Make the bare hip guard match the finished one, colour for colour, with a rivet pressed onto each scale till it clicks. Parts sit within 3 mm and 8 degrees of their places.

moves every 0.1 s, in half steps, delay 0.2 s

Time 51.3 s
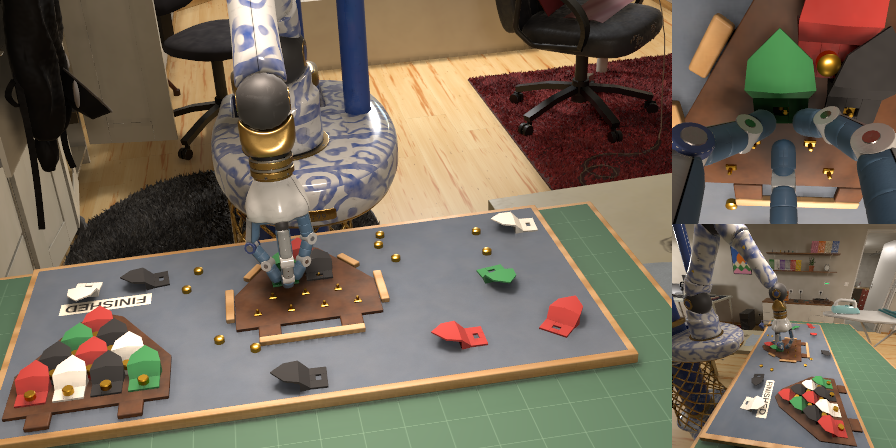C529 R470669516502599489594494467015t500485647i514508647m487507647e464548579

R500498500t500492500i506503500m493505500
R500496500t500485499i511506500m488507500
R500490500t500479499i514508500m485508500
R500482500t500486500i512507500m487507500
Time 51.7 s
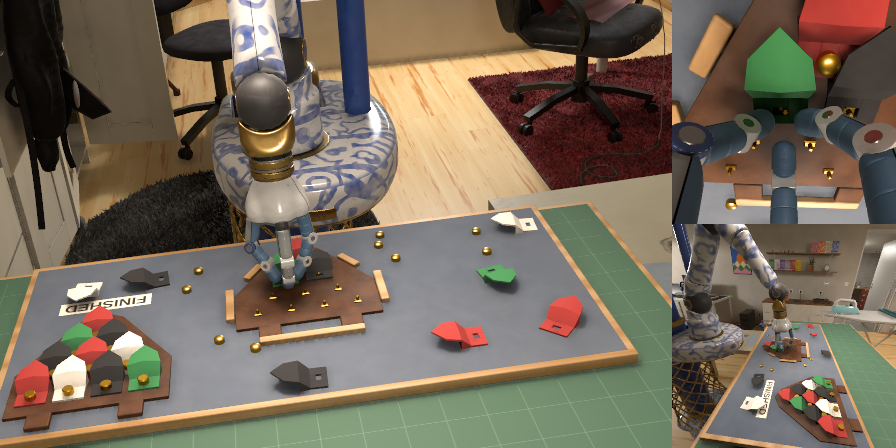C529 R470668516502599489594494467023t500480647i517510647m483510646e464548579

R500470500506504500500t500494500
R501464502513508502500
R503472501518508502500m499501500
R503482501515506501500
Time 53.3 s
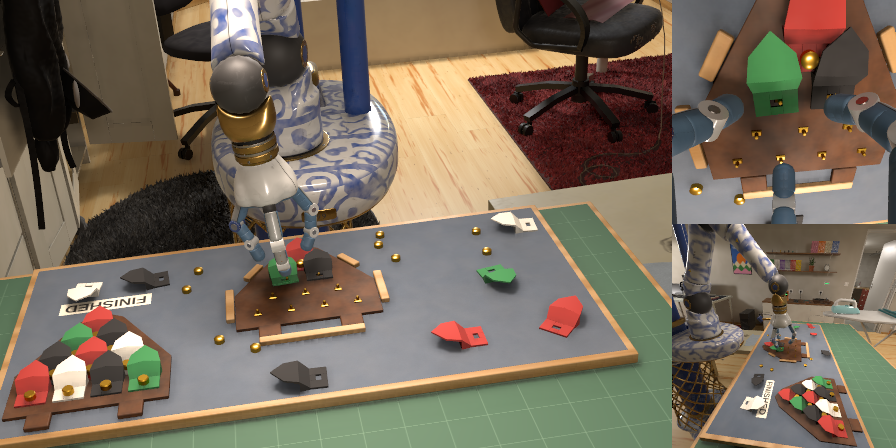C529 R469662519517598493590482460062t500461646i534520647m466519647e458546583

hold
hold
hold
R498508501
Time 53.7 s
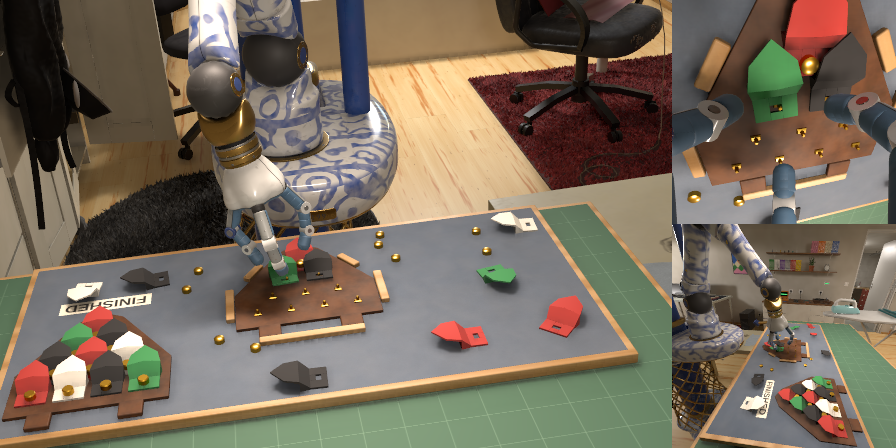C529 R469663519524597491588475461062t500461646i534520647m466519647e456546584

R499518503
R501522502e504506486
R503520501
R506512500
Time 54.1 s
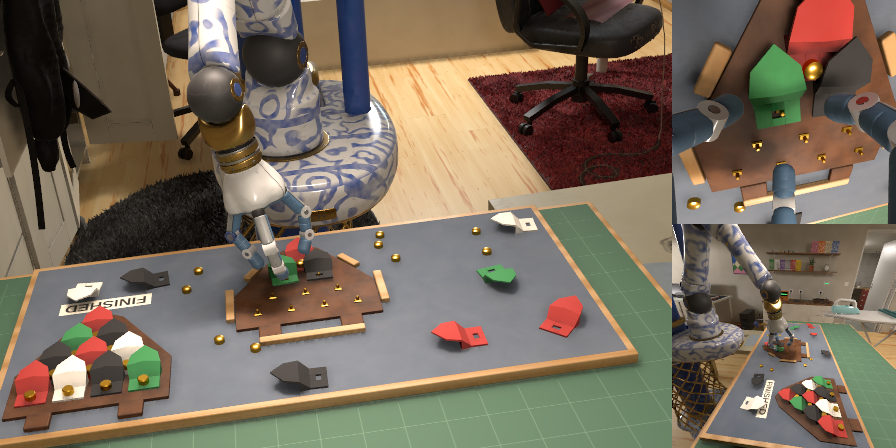C529 R469666519524597491588474461062t500461646i534520647m466519647e455547582

R509504501
R509500501
R507498502
R504498501
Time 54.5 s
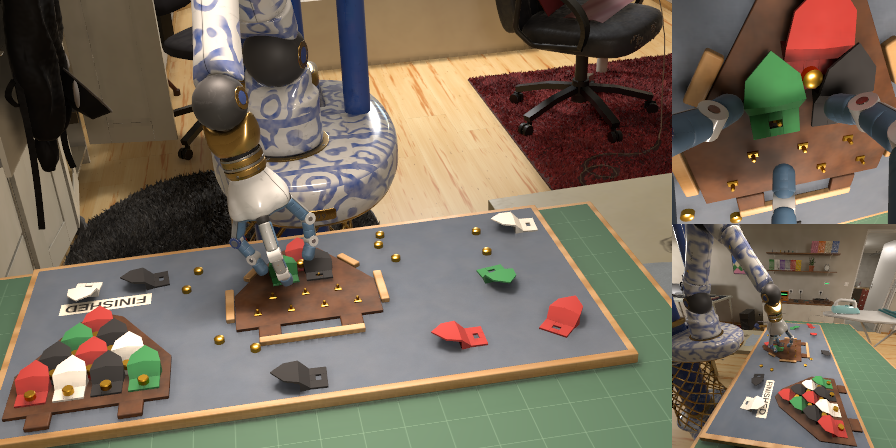C529 R470667520524597491588475461062t500461646i534520647m466519647e456547581

hold
R497496499
R493494498
hold
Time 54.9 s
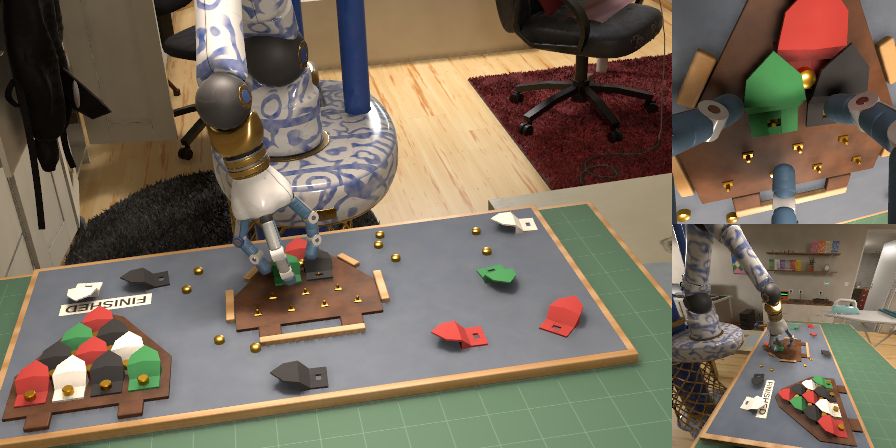C529 R471667520524597491588475461062t500461646i534520647m466519647e456547581

R498498501
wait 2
R500498500t500502500i498498500m502499500
R500494500t500503500i495497499m505497499
R500486500t500512497i484491495m516491495
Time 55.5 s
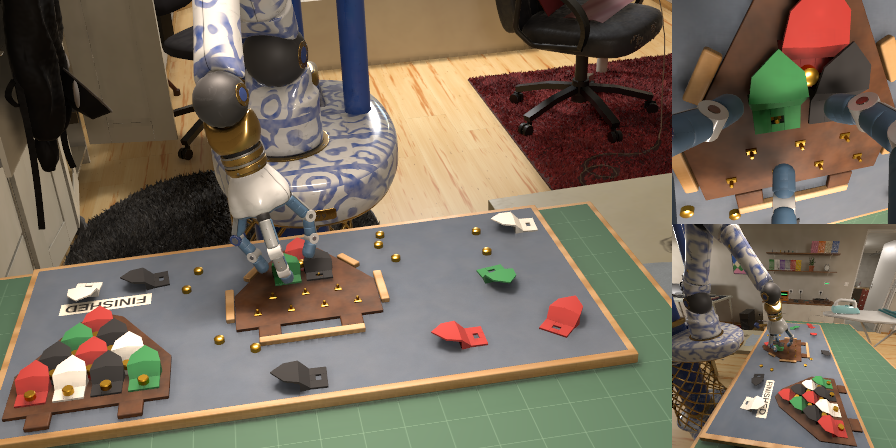C529 R470666520524597491588475461062t500461646i534520647m466519647e456547582

R499478498501500502500t500502500i497498499m502499500
R504476492508500516500i504502501m497502501
R507478485513498532500
R509486482514498535500t500498501m496502501
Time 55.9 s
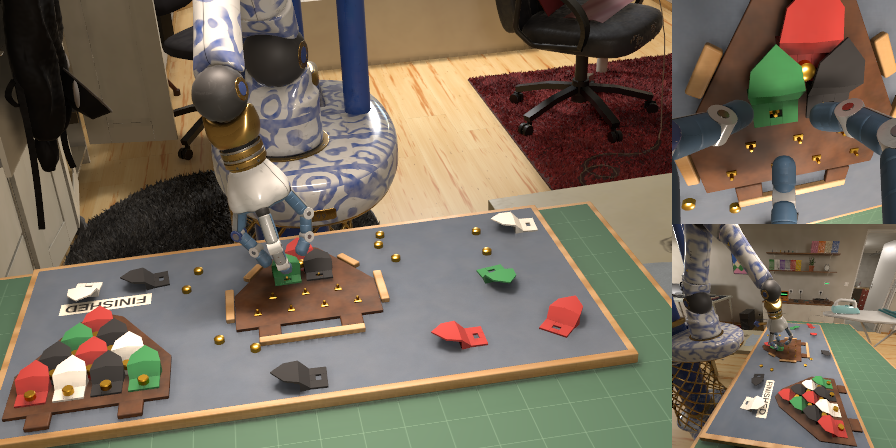C529 R470663519522597491589476461044t500467645i525514645m474515645e459546583

R506492485510500528500
R502498493505500515500
hold
R500500500501500502500
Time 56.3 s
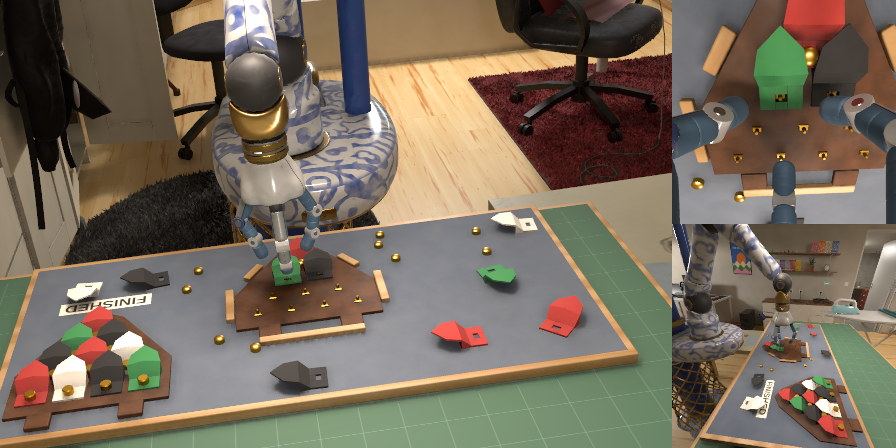C529 R471660516501600499592498460055t500464647i531518647m469518646e466547580

hold
hold
hold
Rt500493502i506504502m494504502
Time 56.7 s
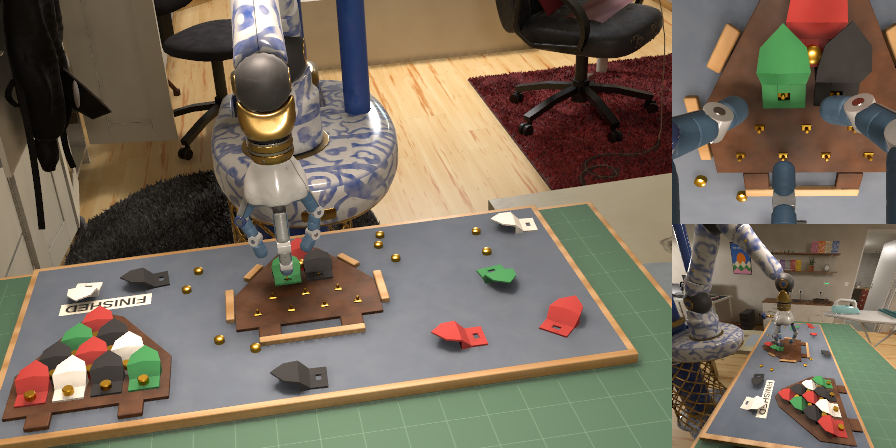C529 R471660516500600500592500460056t500464647i531518647m469518646e466547580

Rt500479504i518511504m481511504
Rt500465502i531518502m469518502
Rt500466499i532519498m468519498
Rt500475496i523513496m478513496
hold
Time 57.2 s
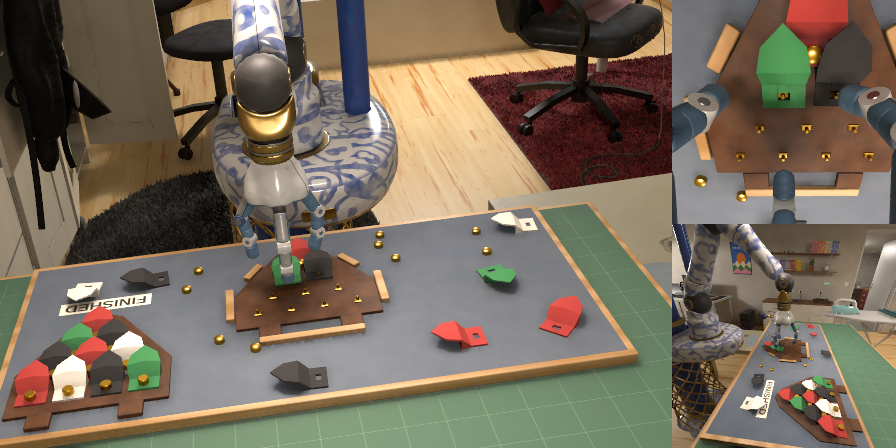C529 R471660516500600500592500460096t500443651i548528651m451528651e466547580

hold
hold
R501500502t500505500i498499500m502499500
R503500503t500513500i493496500m507496500
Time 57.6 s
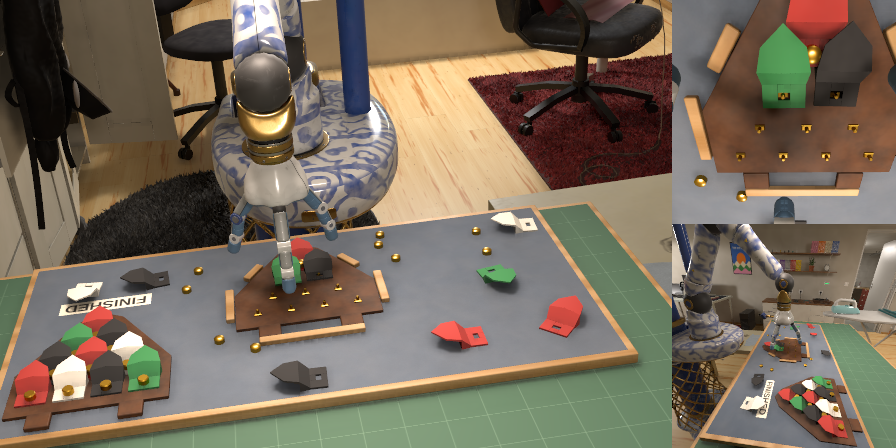C529 R471660516500600500592500460142t500419647i571541647m430541647e466547580

R506500506i490494500m510494500
R511500507t500509499i491495499m509495499
R514500510t500505499i491495499m509495499
R517502511t500504500i491495500m509494500
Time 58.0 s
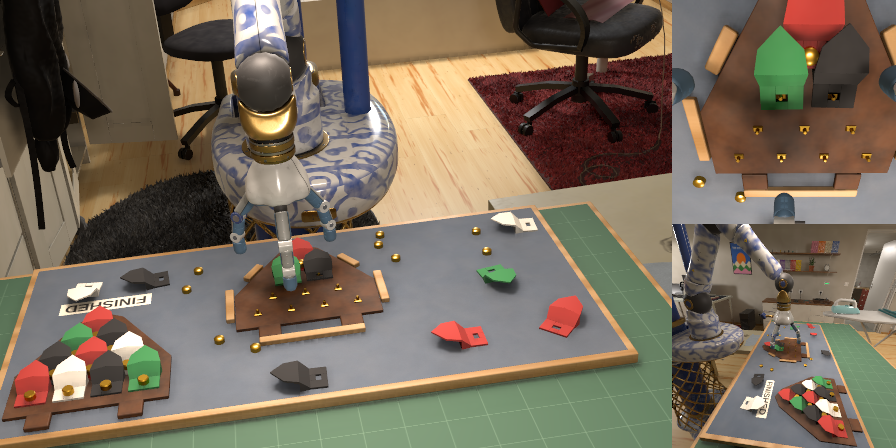C529 R471660517500600500592500460129t500430647i564537647m437537647e466547580

R520502514t500505500i490494500m510494500
R523502518t500506500i490494500m511494500
R528502520t500507500i490494500m510494500
R531502521t500508500i490494500m510494500
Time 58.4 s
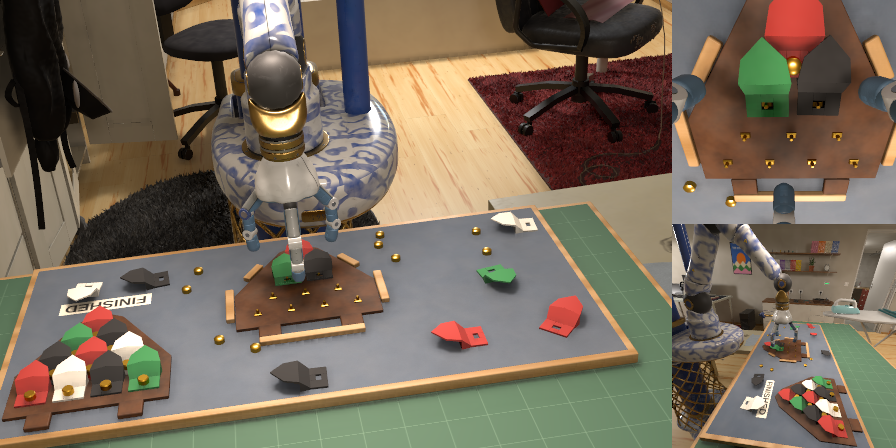C529 R475661520500600500592500460103t500437647i551529647m450529647e468546582

R534504524t500508500i490494497m510494496
R537506528t500508500i490494493m510494492
R539506529t500508500i490494489m511494488
R539506527t500509499i489494489m510494490
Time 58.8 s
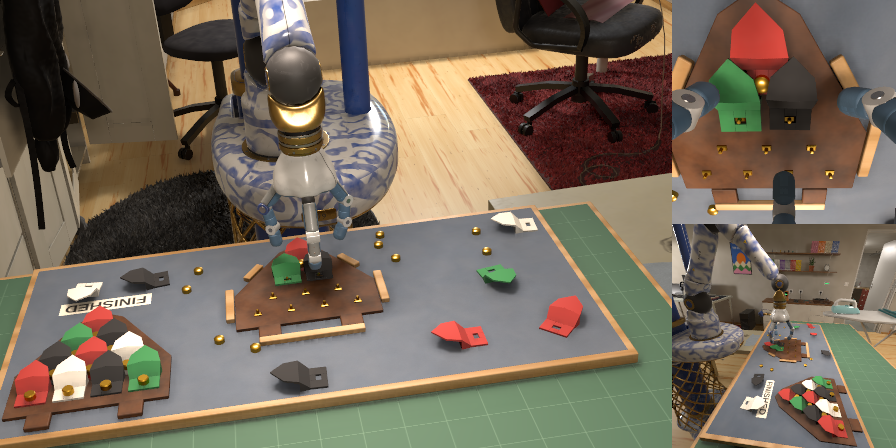C529 R482662525500600500592500460077t500447647i538522645m463521644e470545585

R537508528t500512493i490494493m510494494
R539508527t500512489i490495496m509495497
R539510527t500512488i494497499m505497499
R539510527t500511492i495497499m505497499
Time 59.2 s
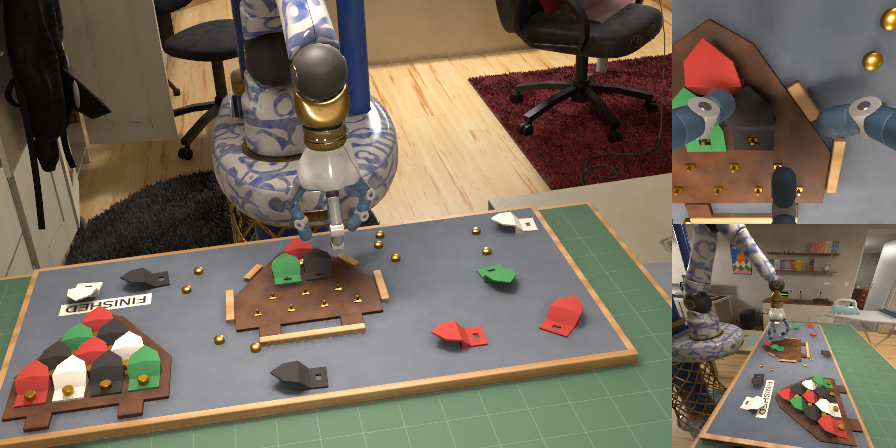C529 R490663531500600500592500460048t500460643i525514633m476514633e473544587

R536512526t500508496i497498500m503498500
R534514524t500506499m502499500
R529516524t500505500
R526516521t500504500
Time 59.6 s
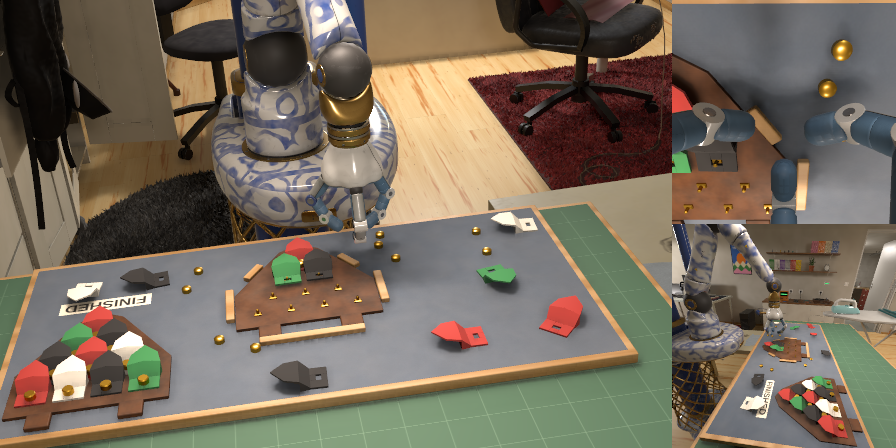C529 R497665536500600500592500460032t500472633i519511632m481511632e475544587

R522516516500498500500t500503499i499499499m502499499
R517516511t500505498i495497497m505497497
R511514507t500501499i498499499m501499499
R506514504t500503499i495498498m504498498
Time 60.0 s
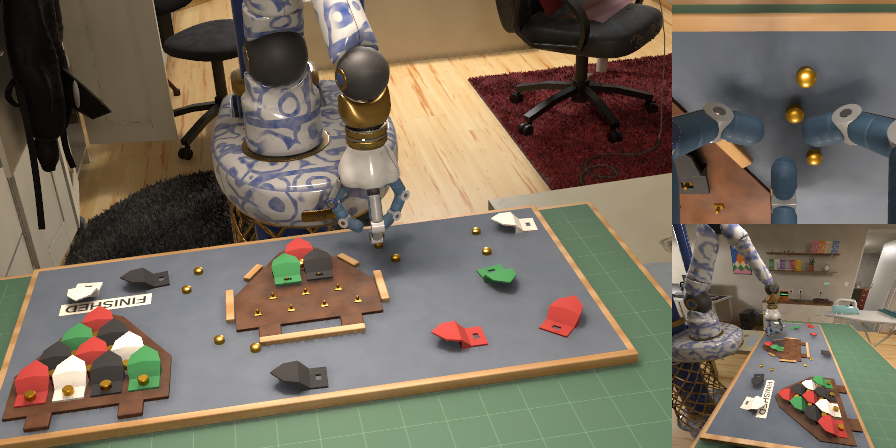C529 R503669540500600500592500461027t500477632i518511632m482511632e477545587

R503510503t500499502i502502502m497502502
R501508502
hold
hold
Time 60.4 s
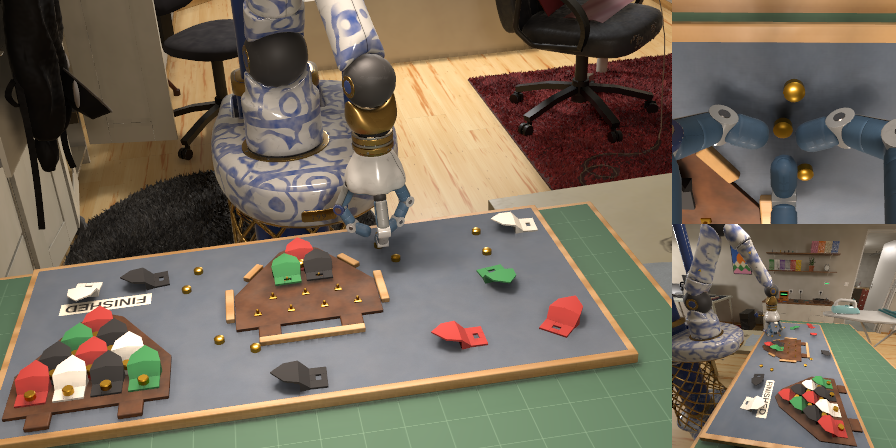C529 R504672541500600500592500461022t500480632i515509631m484509631e479546585

Ri501500500
hold
R500500500t500504500i498498500m502499500
R499512498t500506500i496497500m507496500
R499522496m506496500
R499520498t500504500i496498500
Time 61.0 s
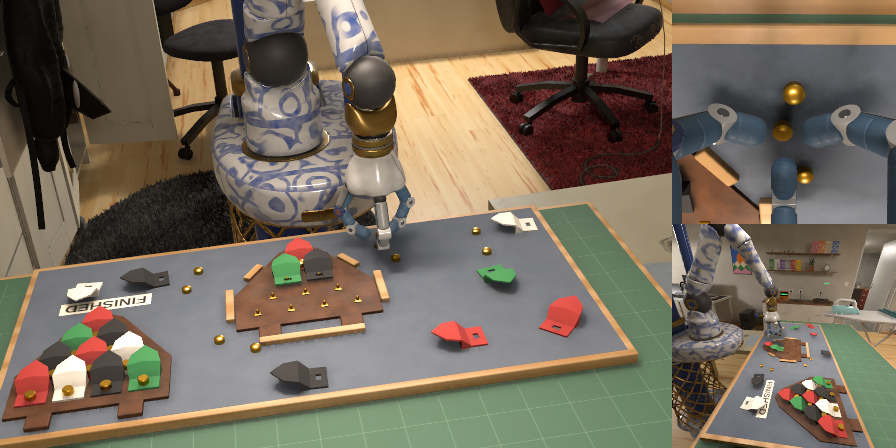C529 R504672541500600500592500461023t500481633i517510633m482510633e479546584

R500512500t500504500i495498500m504498500
Rt500502500i498499500m501500500
Rt500507495i490494493m510494493
Rt500514489i482489483m519489483
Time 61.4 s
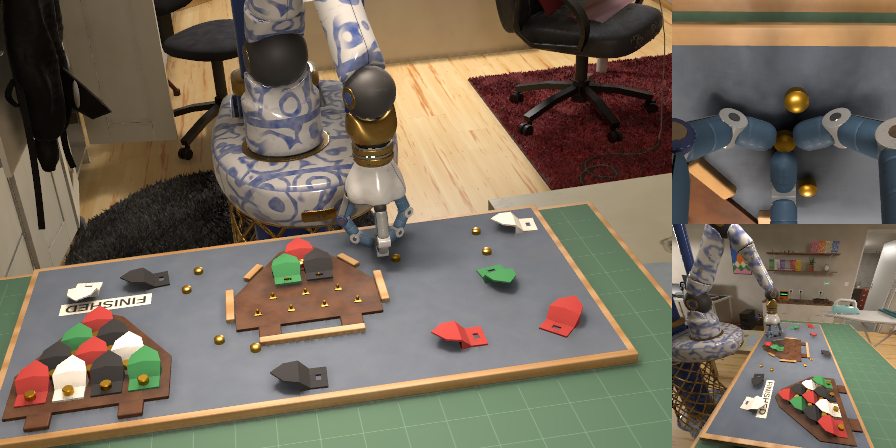C529 R504676541500600500592500461012t500486633i512508633m488507633e480547582

Rt500516487i479488479m522488479
R500500500t500514490i481489483m519489483
R500492500t500513490i482489484
R499480498t500512491i483490485m518490485
R494462494502500499500t500510492i485491487m516491487
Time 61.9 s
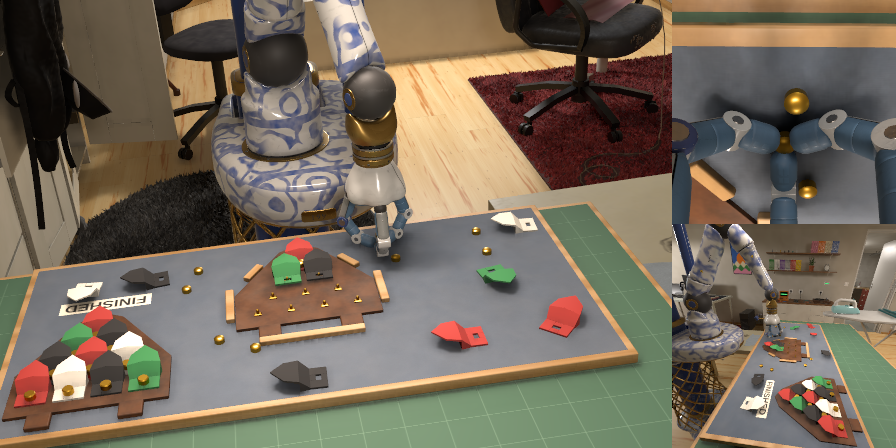C529 R504676541500600500592500461008t500488631i511507631m490506631e480547582

R485452486t500509493i486492489m514492489
R464456468504500501500
R444468447509500501500m514492488
R431484433511500501500
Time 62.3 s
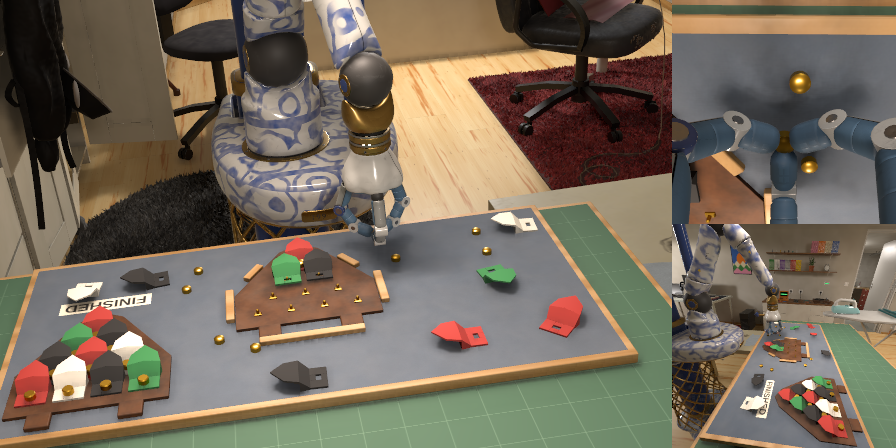C529 R502668539500600501592500461008t500488631i511506631m490506632e476545586

R428498432509500501500
R436508442507500502500
R448512452507500502500
R466516469
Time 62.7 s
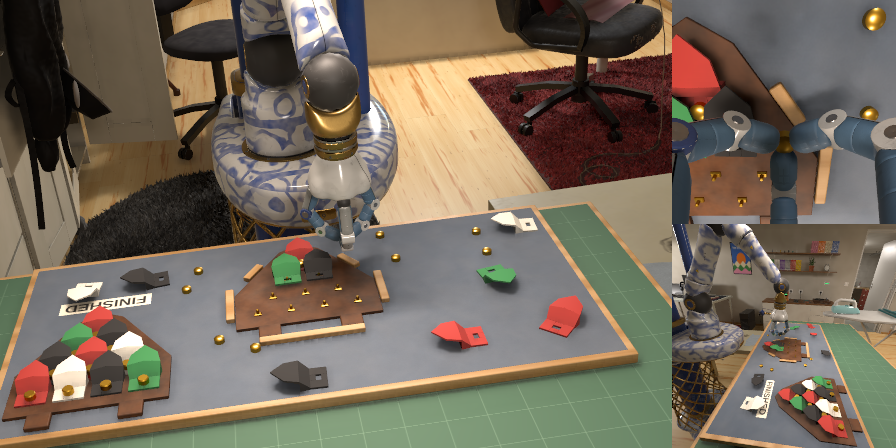C529 R488665525499600508592504461008t500488631i511506631m490506632e471549577

R484516484
R494510496
hold
hold
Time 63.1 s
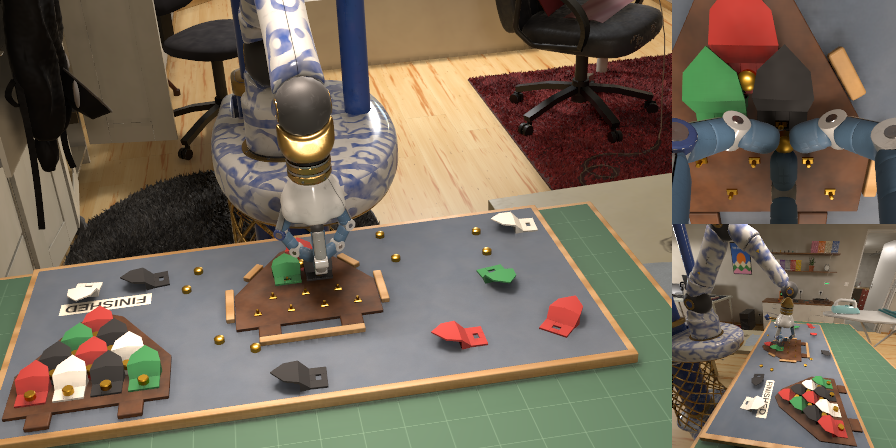C529 R482668520499599510592505461008t500488631i511506631m490506632e470552572

hold
R500512500
R500524500500502500500
R500522500
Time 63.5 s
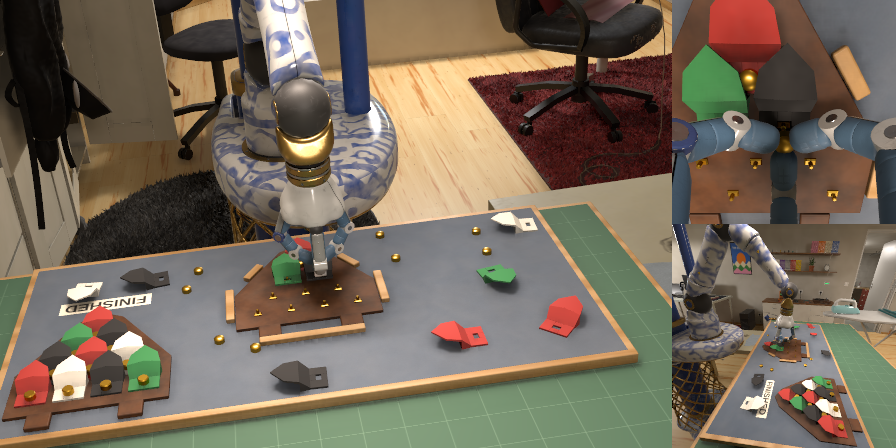C529 R482669520499599510592505461008t500488631i511506631m490506632e470552572

R500512500
R500508500
R500508500
R500506500
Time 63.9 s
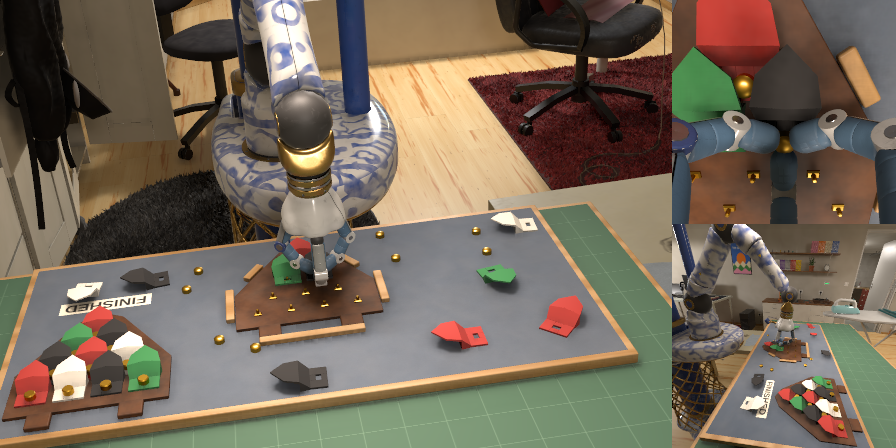C529 R482673520499599510592505461008t500488631i511506631m490506631e470553570

Rt500510493i485492488m514491488
hold
hold
Rt500505496i492496494m508495494
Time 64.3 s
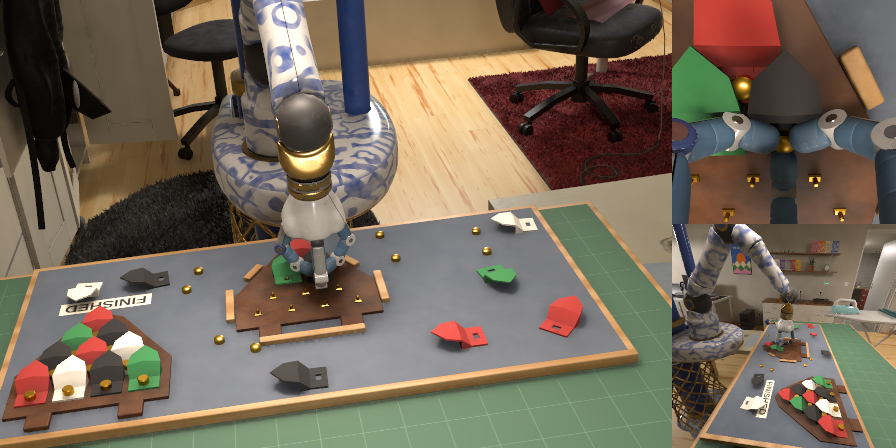C529 R482673520499599510592505461008t500488632i511506631m490506631e470554569

R499500498t500500499i499500500m501500500
R501498496t500499500i501500500m499500500
R500494494t500498500i502501500m498501500
R501486496t500498500m498501500
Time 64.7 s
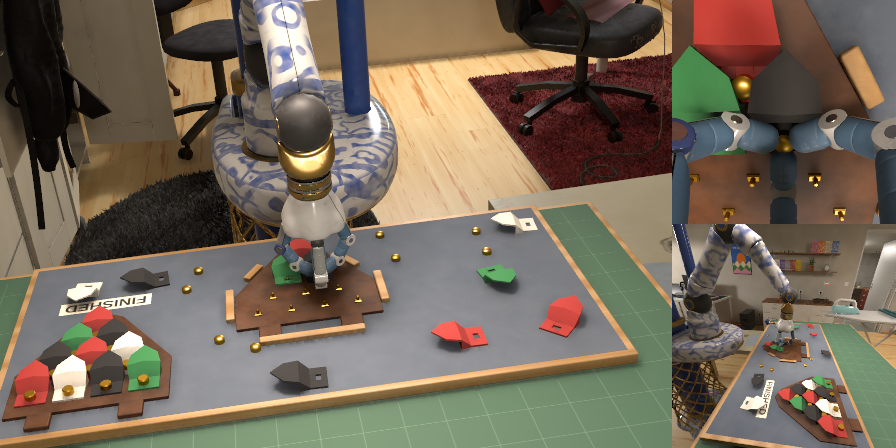C529 R482673519499599510592505461010t500486632i512507632m490506632e470554569

R497478499t500497500i502502500m497502500
R481470506t500494500i504503500m494504500
R460466512498500501500t500495501i504503501m495504501
R432472519496500499500m496503501
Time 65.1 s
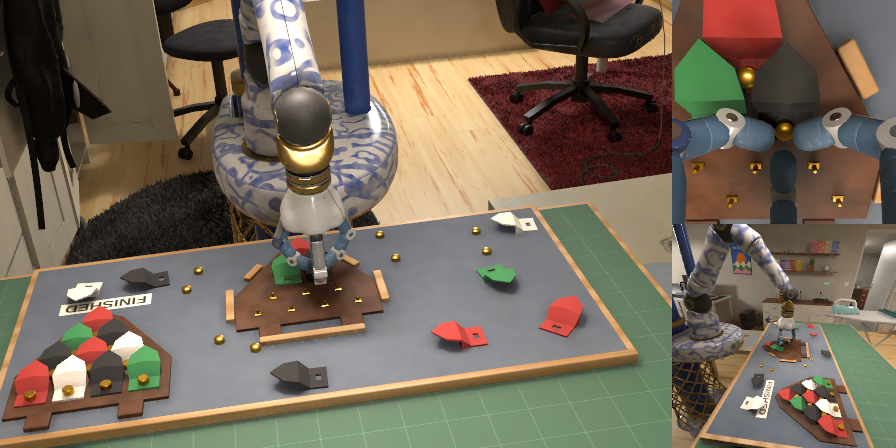C529 R480669519499599510592505461017t500483632i515508632m486508631e469552572

R411480524494500500500i502501501
R398490529494500500500
R396498529494500500500
R397506531494500500500
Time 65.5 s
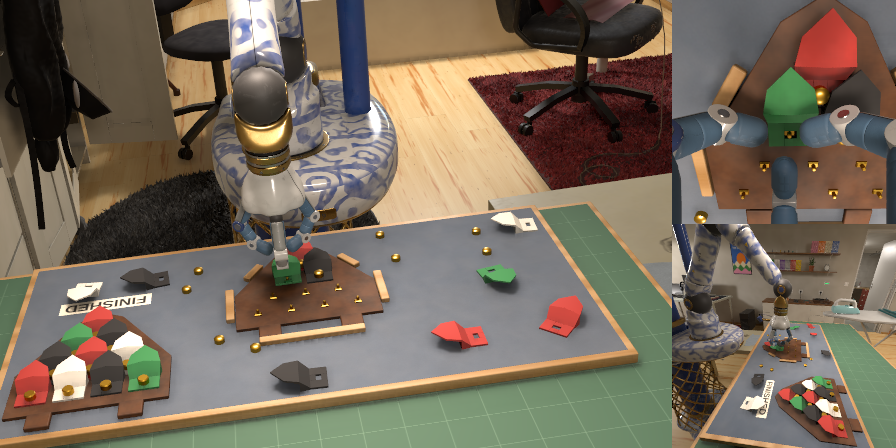C529 R466665523499600506592503460025t500479633i517510633m483510632e465548578

R398512529494500500500
R411520524
R431526520496500501500
R458528512
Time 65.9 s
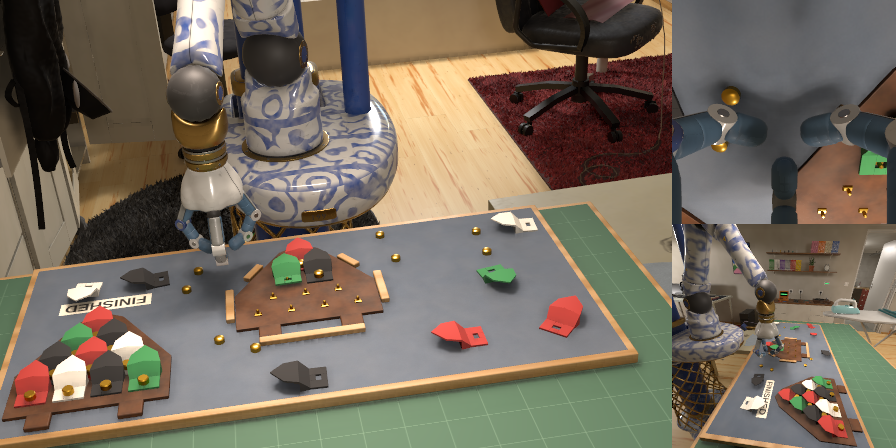C529 R443667529500600501592500460025t500479633i518510633m482511632e455546583

R479524507498500501500
R492514503
hold
hold
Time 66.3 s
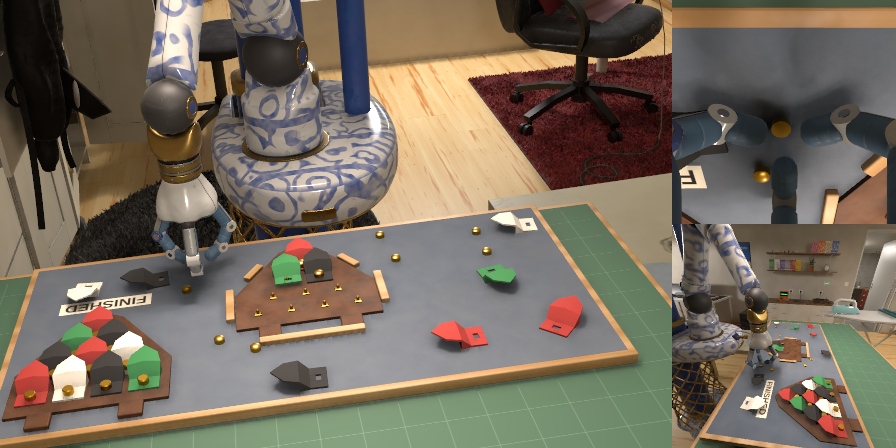C529 R436672531500600500592500461025t500479633i518510633m482511632e452548581

hold
R500512500t500506500i495497500m504497500
R500522500
R499522498t500505500m504497500
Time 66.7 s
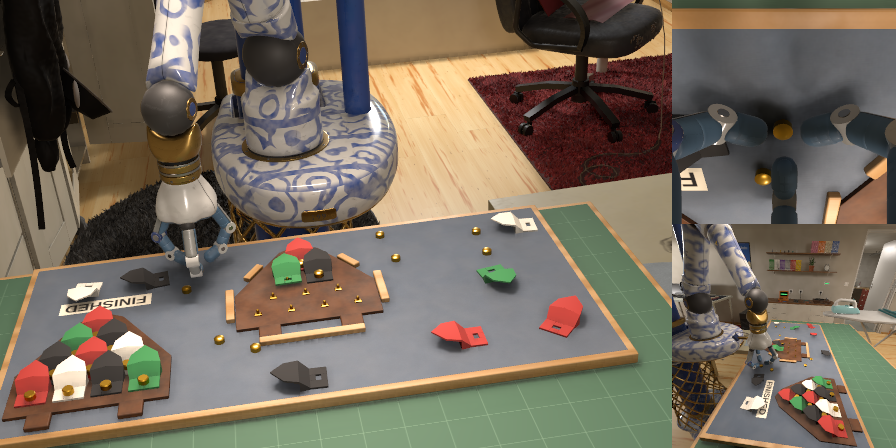C529 R436673531500600500592500461023t500481633i517510633m483510632e452548581

R499512498t500504500i495497500m504498500
Rt500504500m504498500
Rt500499500i499500500m501500500
Rt500506495i490494492m510494492
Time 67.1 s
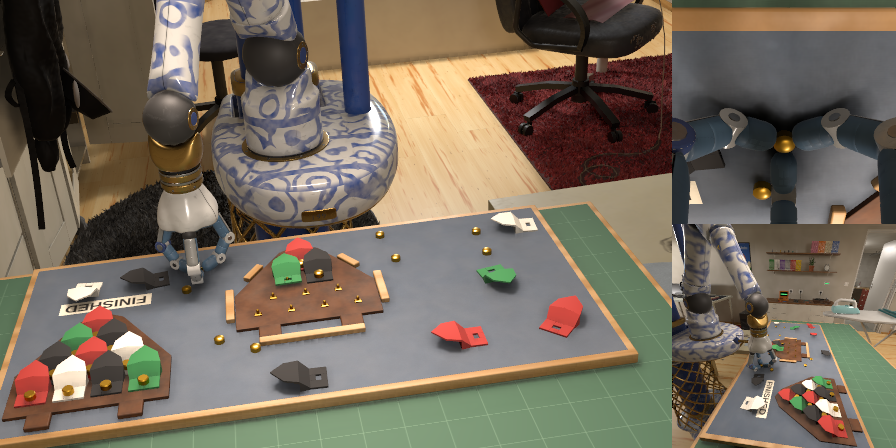C529 R436676531500600500592500461012t500487633i512507633m488507633e451549579

Rt500513489i481489483m518490483
R500502500t500516488i479488481m521488481
R500490500m520489483
R502476499t500514490
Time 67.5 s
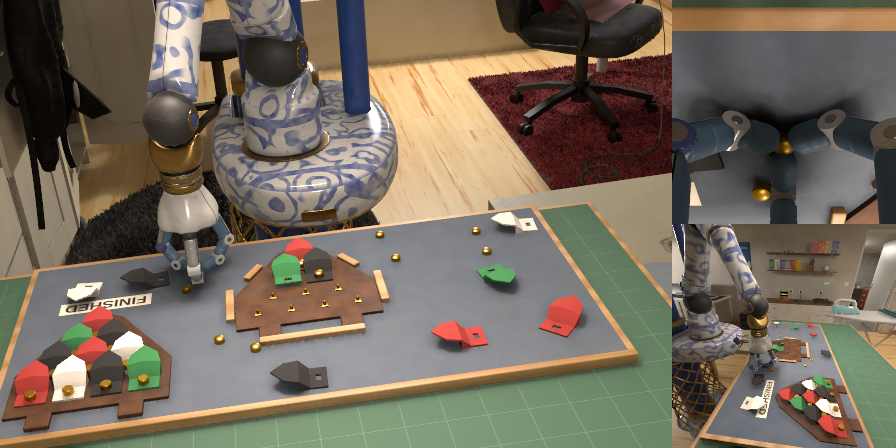C529 R436676531500600500592500461009t500488631i511506631m489506631e451549579

R513460495i481489483m519489483
R530450488503500501500t500513491i482490484m518490485
R560456477506500500500t500512491i483490485m517491485
R586470466508500499500t500511492i484491486m516491486
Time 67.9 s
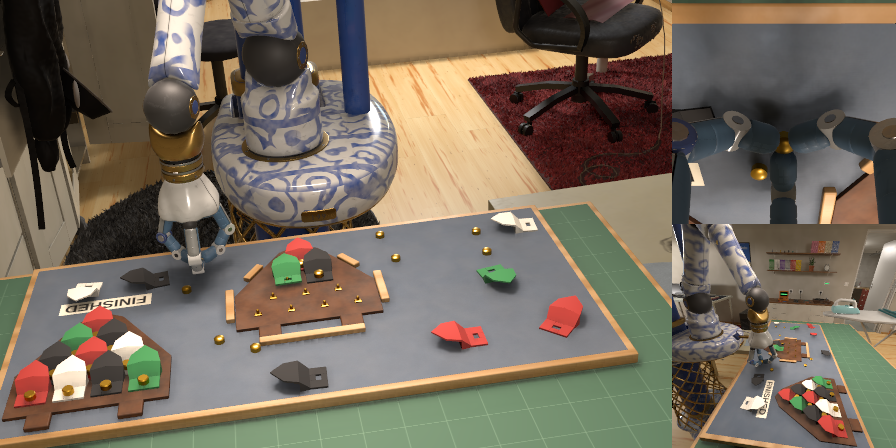C529 R439669530500600500592500461008t500488631i511506632m489506632e454546583

R601486461509500501500t500510492i484491487m515492487
R603498461511500501500t500510493i485492488m515492488
R591506464508500499500
R574512470506500500500m514492488
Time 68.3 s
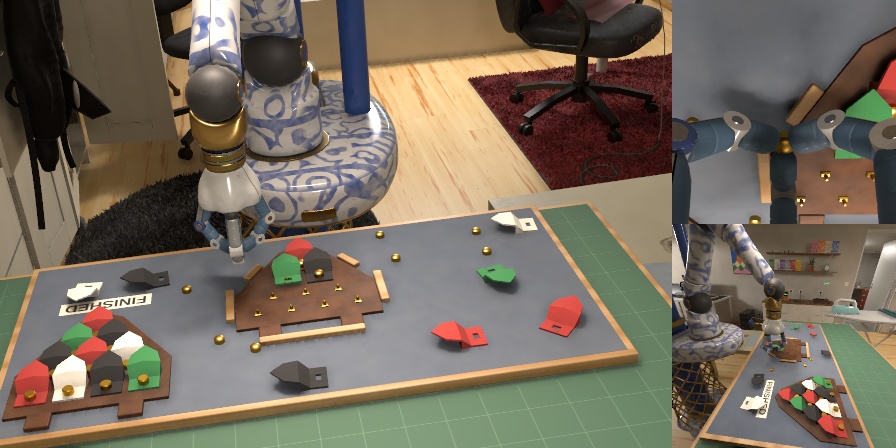C529 R459665523499600507592504461008t500488631i511506632m489506632e461548579

R549518483
R526518491502500499500t500509493i486492488
R509512497
hold
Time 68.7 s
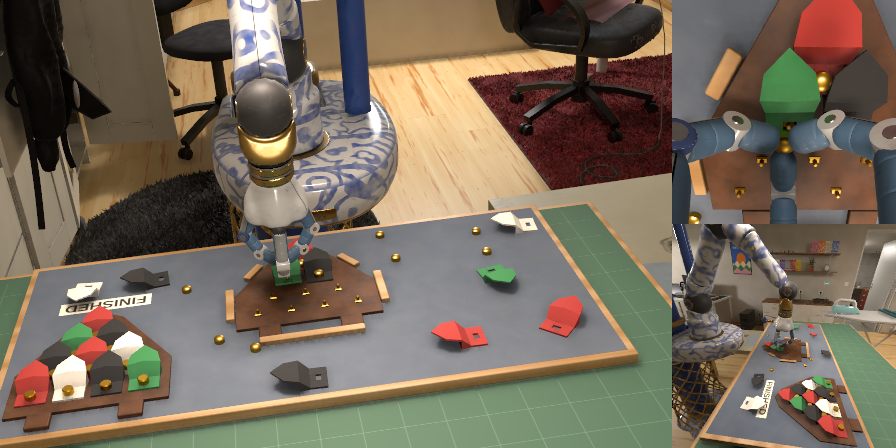C529 R470668519498599510592506461008t500488631i511506632m489506632e465551572

R500500500
hold
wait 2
R498508501
R496514501
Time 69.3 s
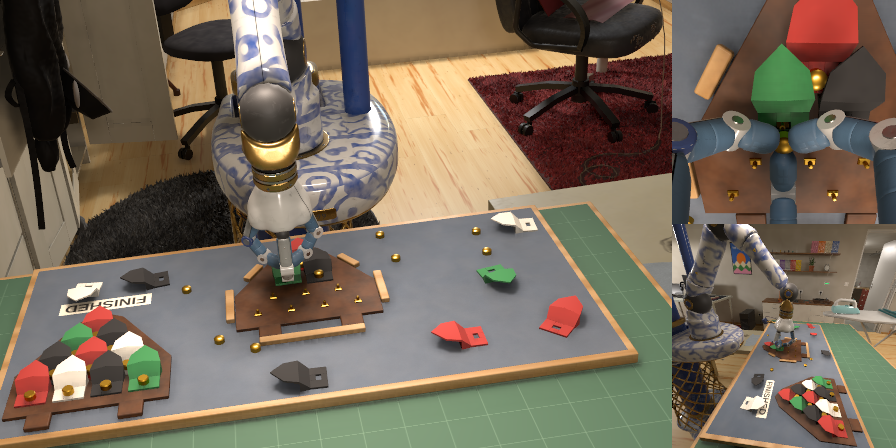C529 R471668518499599510592505461008t500488631i511506632m489506632e465552572

R498516501
R500512500
R500510500
R500508500
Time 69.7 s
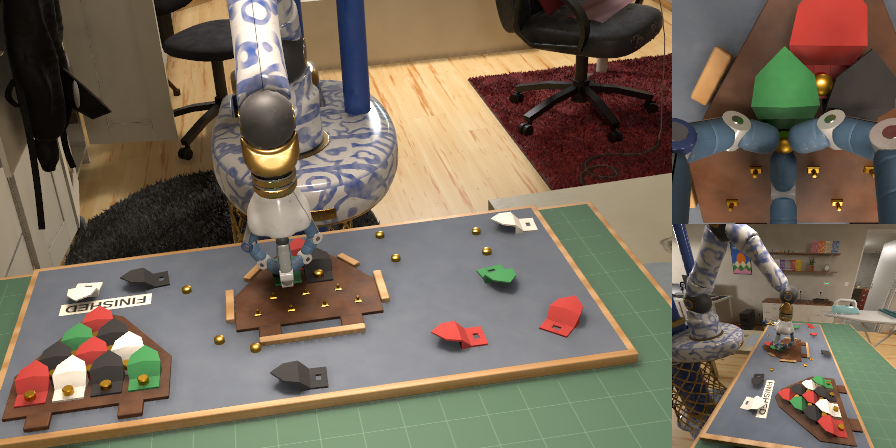C529 R470671519499599510592505461008t500488631i511506632m489506632e465553570

R500508500
R500508500
hold
hold
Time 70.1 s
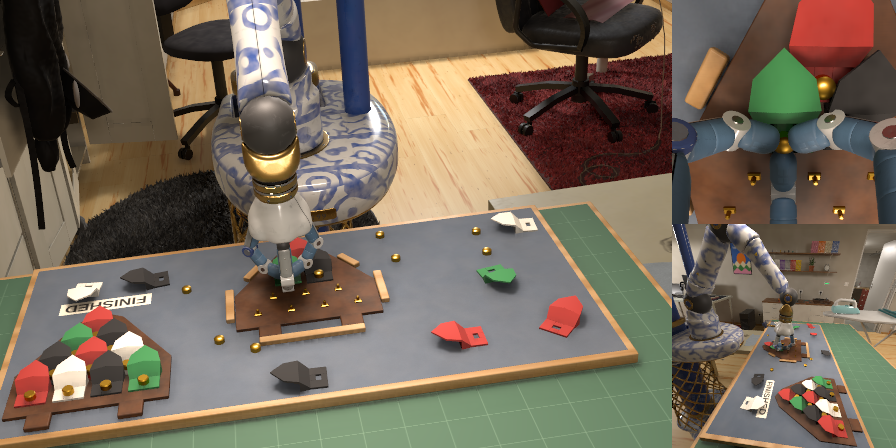C529 R470673518499599510592505461008t500488631i511506632m489506632e465553570

hold
Rt500510493i485491488m515492488
Rt500505496i492495494m508496494
R499500498t500500499i499500500m501500500
R499498496t500499500i501500500m499500500
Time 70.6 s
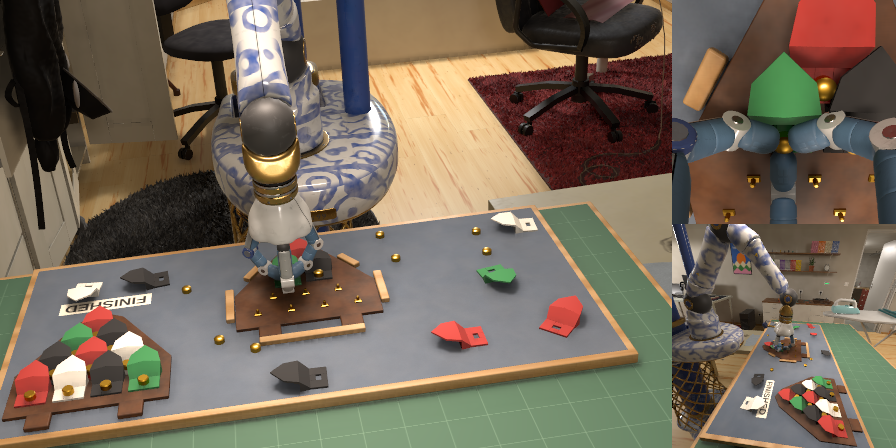C529 R470673518499599510592505461008t500488631i511506632m489506631e465554569

R500498494t500498500i501501500m498501500
R501494496497500499500t500498500i501501499m498501500
R501488497496500499500t500497500i502502499m497502500
R499484504491500499500
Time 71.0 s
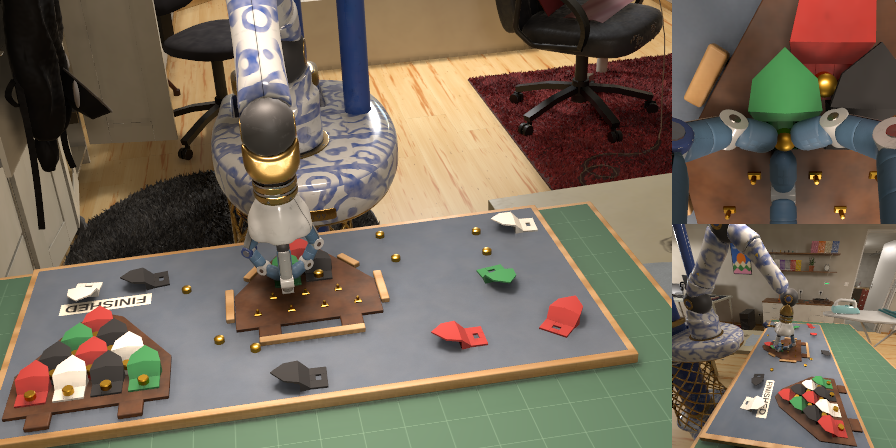C529 R470673518499600510592505461013t500485631i513507632m488506632e465554569

R500488506485500499500
R500492506485500499500t500499501i501501501m499501501
Rt500499501m499501501
hold
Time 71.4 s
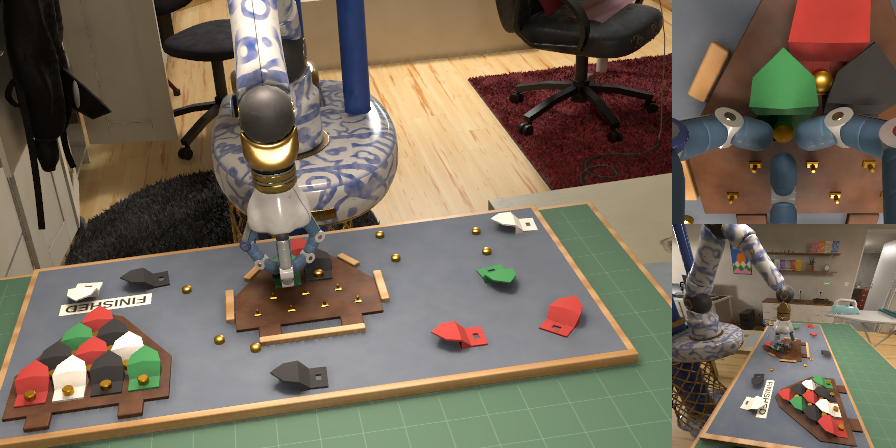C529 R470671518500600502592501460017t500483631i515508632m486508632e465551573

hold
hold
Rt500503500i498499500m502499500
Rt500505500i496498500m504498500
R500502500t500505500m504498500
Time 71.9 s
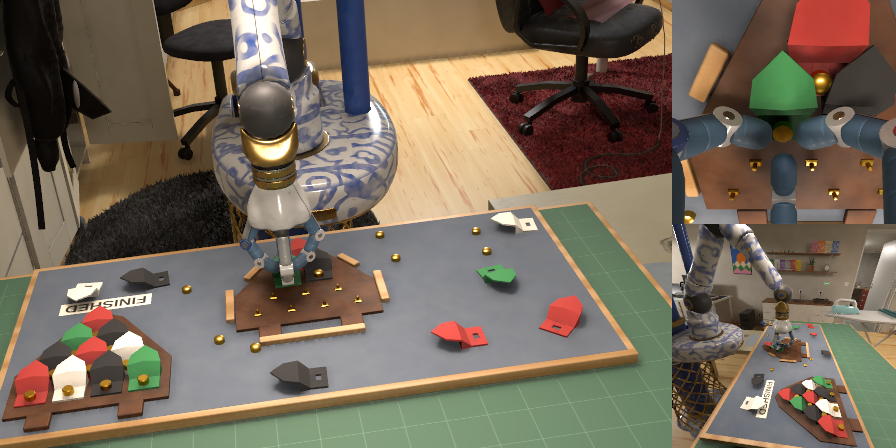C529 R470670518500600500592500460018t500483632i515509632m485508633e465550575

Rt500504500i496498500m504498500
R500508500t500504500i496497500m504498500
R500516500t500504500i496497500m504497500
R500520500t500504500i496497500m504497500
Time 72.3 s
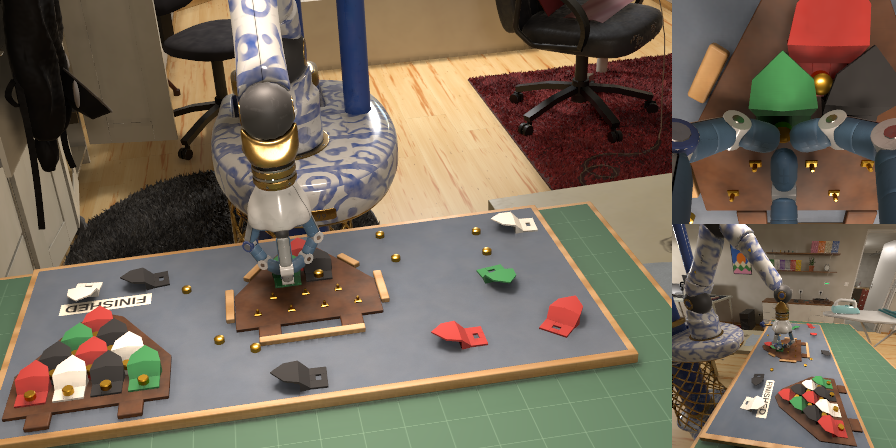C529 R470671518500600500592500460007t500489632i510506633m490506633e465550574

R500522500t500504501i499500500m500499500
R500522500
R500520500i499500500
R502508499t500503502i500500501m499499501
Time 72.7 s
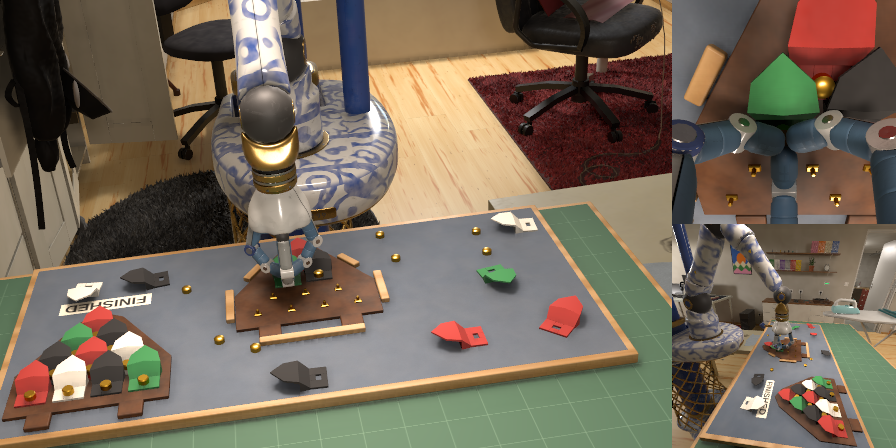C529 R470672518500600500592500460004t500492631i510506632m491506632e465550574

R506496500m499499501
R524490502t500501501i500499500
R544488504t500502498i494496496m506496496
R553492505t500503497i492495495m508496495
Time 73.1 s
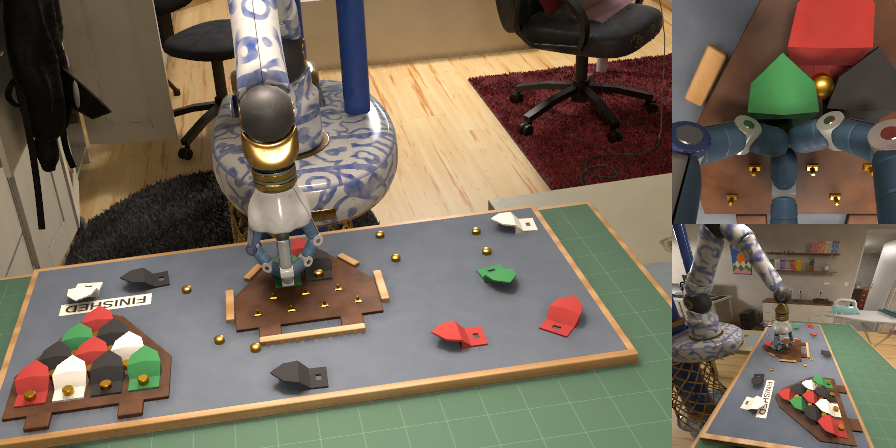C529 R471671518500600500592500460003t500495633i510506633m490506633e465550574

R551500506t500504497m508496495
R533510504i493496495
R513518502t500505497i493495495m508496495
R502520499499500498500t500505496i492495494m508495494
